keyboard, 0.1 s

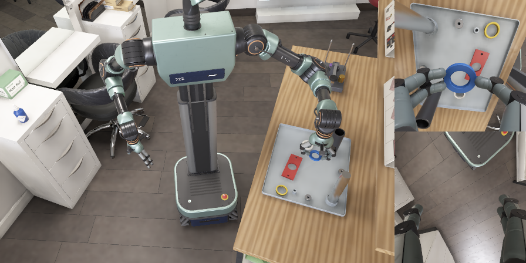R -386 1312 934, 0 100 0, 83 0 -56, 126, tips 0 -75 146, 12 74 147, -12 74 147. L 432 1100 761, 1 100 0, -96 1 27, 43, tips 0 31 130, 12 -29 131, -12 -29 131. Base. Camera 2129, -5 77 64, 100 6 0

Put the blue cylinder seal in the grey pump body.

L> x15 B 0 0 0.1
